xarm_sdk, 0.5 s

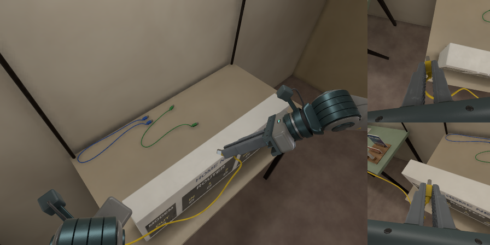R 755 -55 472, 53 52 -67, 34 -85 -40, 12. L 807 302 465, 40 1 -92, 29 -95 11, 12. Base. Camera 594 250 997, 47 -42 -78, -67 -74 0
right.set_servo_cartesian([754.6, -54.5, 472.1, -149.5, -38.8, 1.6])
right.set_gripper_position(79)
left.set_servo_cartesian([807.2, 301.6, 465.2, 172.9, -22.8, 19.5])
left.set_gripper_position(79)
base.move(0.0, 0.0, 0.0)

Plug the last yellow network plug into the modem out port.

right.set_servo_cartesian([755.9, -54.7, 471.3, -149.4, -38.7, 1.6])
right.set_gripper_position(0)
left.set_servo_cartesian([808.5, 301.4, 464.3, 173.0, -22.7, 19.5])
left.set_gripper_position(0)
base.move(-18.0, 11.9, -0.3)
